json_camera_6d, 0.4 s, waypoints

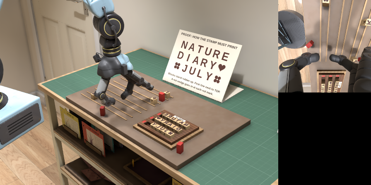R -72 27 1324, 9 88 47, 76 -37 54, 28, tips 0 -27 158, 30 122 160, 0 24 160, -30 124 157. Camera 695, -5 -89 -46
{"arm": {"position": [-0.072, 0.027, 1.324], "rotation": [-0.647, -0.311, 0.696, 0.757, -0.366, 0.541], "gripper": 0.028, "thumb": [0.000, -0.027, 0.158], "index": [0.030, 0.122, 0.160], "middle": [0.000, 0.024, 0.160], "ring": [-0.030, 0.124, 0.157]}}

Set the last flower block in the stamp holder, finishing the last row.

{"arm": {"position": [-0.169, -0.012, 1.426], "rotation": [-0.648, -0.318, 0.692, 0.757, -0.368, 0.540], "gripper": 0.028, "thumb": [0.000, -0.026, 0.158], "index": [0.030, 0.126, 0.156], "middle": [0.000, 0.024, 0.160], "ring": [-0.030, 0.124, 0.158]}}
